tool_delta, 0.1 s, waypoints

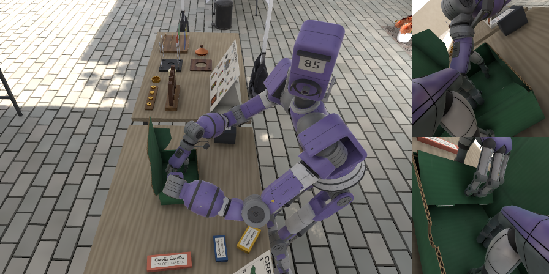R -105 1090 948, -1 100 1, -71 0 -70, 45, tips 14 15 124, 20 76 125, 4 75 125, -13 77 122. L -99 1045 818, -2 99 10, 12 10 -99, 45, tips 16 -18 124, 21 -78 125, 4 -79 125, -12 -78 122. Base. Camera 1108, 1 67 74, 100 -1 0

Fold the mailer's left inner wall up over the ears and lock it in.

R501497516499502500485t502506500i500498500m500499500r500500500 L498502508489500501493t499496500i500504500m500504500r500504500 B500500500
